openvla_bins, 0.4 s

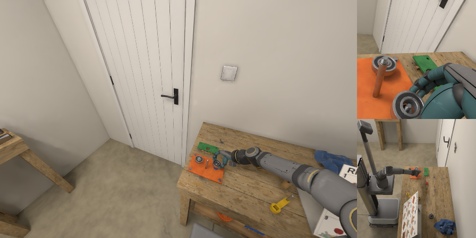R 215 243 662, -36 80 48, -25 -58 78, 40, tips 13 10 104, 19 63 105, 6 63 105. Base. Camera 644, 0 -80 -60

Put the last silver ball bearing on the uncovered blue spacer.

128 134 133 128 128 128 81 128 128 128 128 128 128 128 128 128 128 128 128
